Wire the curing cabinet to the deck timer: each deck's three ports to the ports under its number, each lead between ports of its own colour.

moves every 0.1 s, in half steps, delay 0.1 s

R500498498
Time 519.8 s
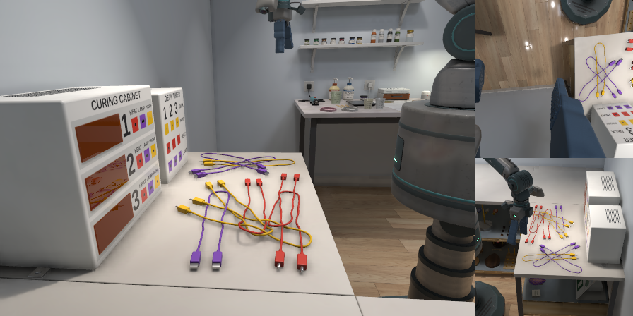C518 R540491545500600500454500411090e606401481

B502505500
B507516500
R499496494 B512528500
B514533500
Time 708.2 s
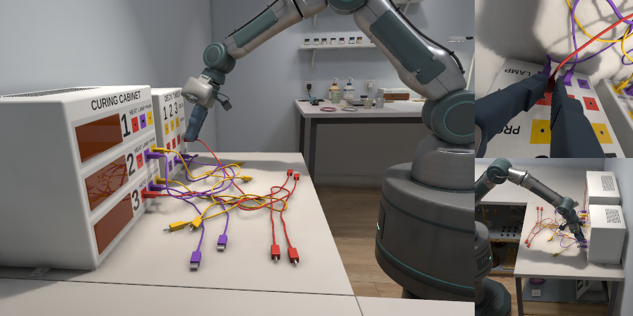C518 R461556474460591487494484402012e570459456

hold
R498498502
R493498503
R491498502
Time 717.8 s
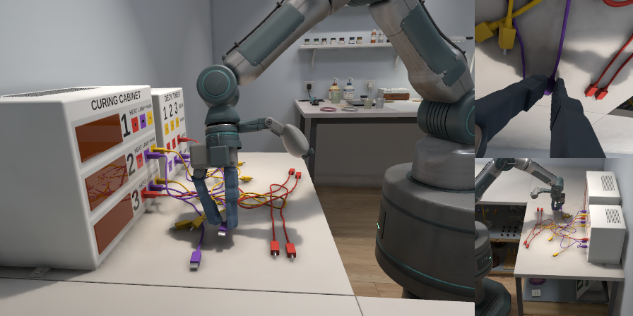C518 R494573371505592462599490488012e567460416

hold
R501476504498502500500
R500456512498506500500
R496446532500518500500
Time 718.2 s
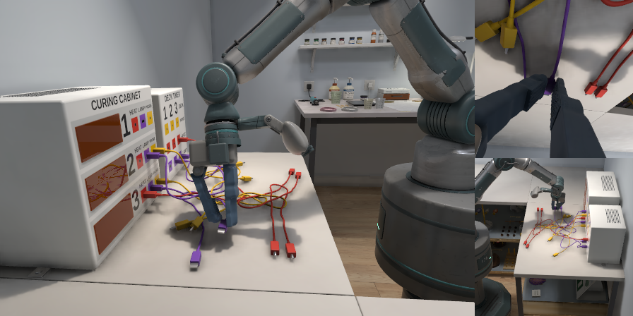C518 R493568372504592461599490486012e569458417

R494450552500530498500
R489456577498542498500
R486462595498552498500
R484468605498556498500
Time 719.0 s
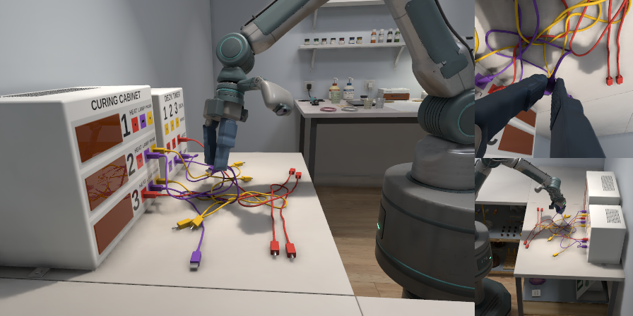C518 R487555410479591465563485424012e582447434

R479484610500560500500
R471488607500558500500
R466492605498558500500
R458498600498556500500
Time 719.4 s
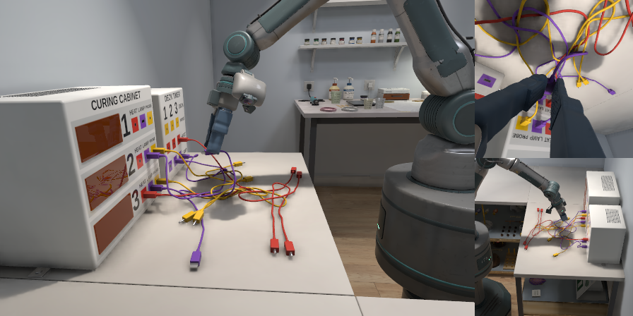C518 R480553433467591475524483404012e584446440

R452500591500550502500
R443504566500536502500
R435508543502522500500
R437520522502510500500
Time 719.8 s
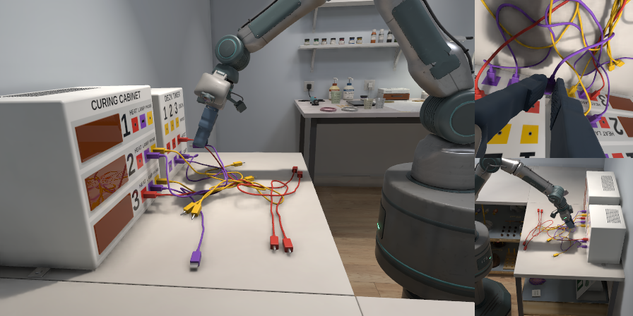C518 R468554448461591485496482402012e577451444

R447532510
R465548503
R479556502
R491550502
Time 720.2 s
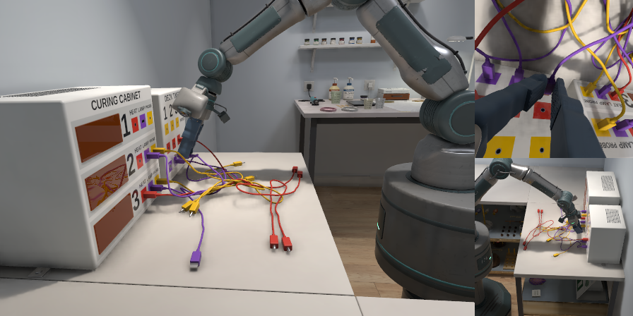C518 R459564449461591486495483402012e567459445

R500534502
R502514500
R502502500
hold
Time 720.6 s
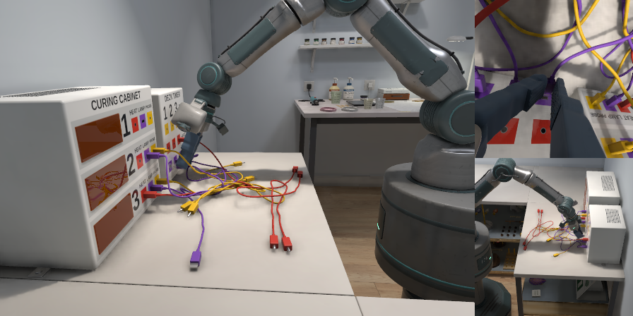C518 R458569449461591486495483402012e565461446

hold
hold
hold
hold
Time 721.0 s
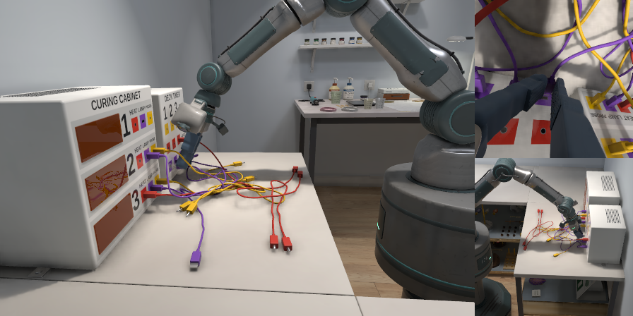C518 R458569449461591486495483402012e565461446

hold
R496496501
R492496500
R490498500
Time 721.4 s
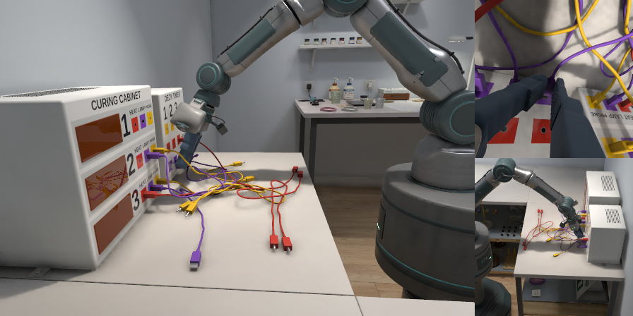C518 R457569449461591486495483402012e564462446

R489496502
R491496502
R491496502
hold
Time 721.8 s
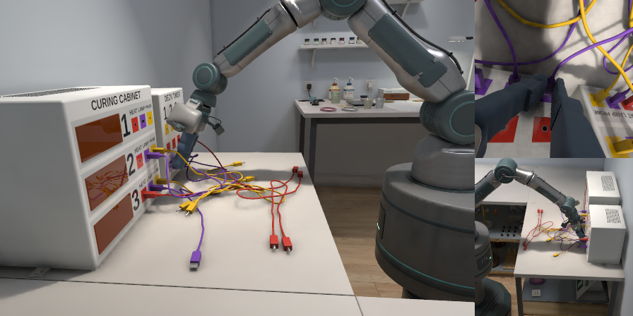C518 R455569449461591486495483402012e563463446

hold
hold
R492498500
R487498502
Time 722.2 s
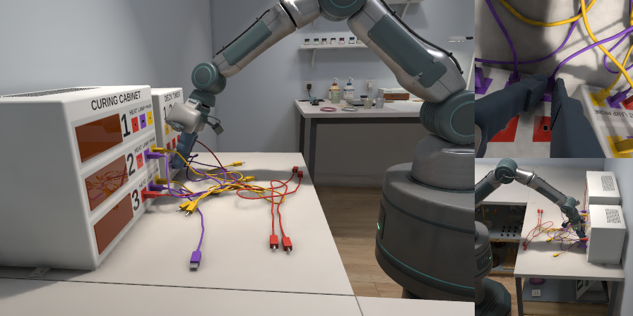C518 R455569450461591486495483402012e562464446

R485498501
R481498503
R481498503
R483496503
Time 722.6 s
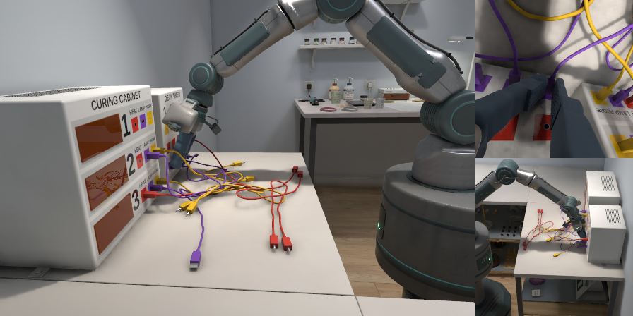C518 R454569450462591486495483402012e561465446

R481496503
hold
hold
R479496502
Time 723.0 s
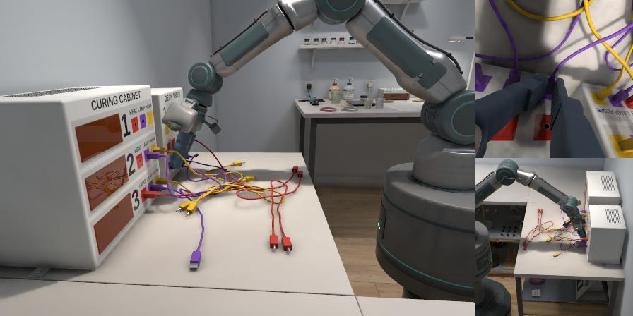C518 R454569450463592485495482402012e561466446

R475496501
hold
hold
hold
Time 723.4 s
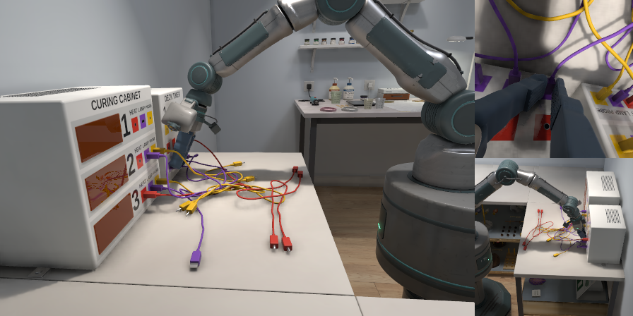C518 R454569450463592485495482402012e560466446

R477496502
R485496501
R494496501
R498496502
